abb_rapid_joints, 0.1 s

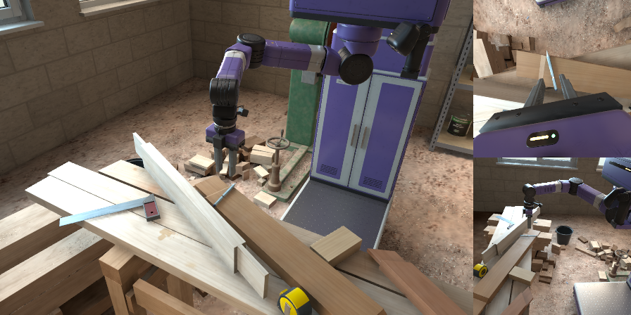R joints 63 98 -95 86 99 -86 23, 842 -224 141, 0 0 -100, 0 100 0, 36. Torso joints 308. Camera 1633 261 781, -73 -41 -54, -50 87 1
MoveAbsJ [63.0,98.4,-94.5,86.3,98.8,-86.1,22.7], vmax, fine, tool0;
g_MoveTo 36.2;
Set_torso [308.1];

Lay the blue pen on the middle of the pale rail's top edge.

MoveAbsJ [63.1,98.8,-94.3,86.4,99.2,-86.3,22.7], vmax, fine, tool0;
Set_torso [285.0];
